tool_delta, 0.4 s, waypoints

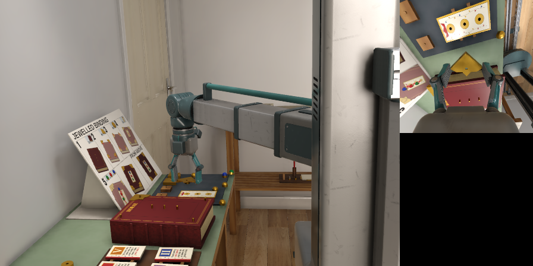R -63 414 1209, 0 100 0, 92 0 -38, 67. Camera 510, -1 22 98, 100 5 0

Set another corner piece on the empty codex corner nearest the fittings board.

R436578496500500558490
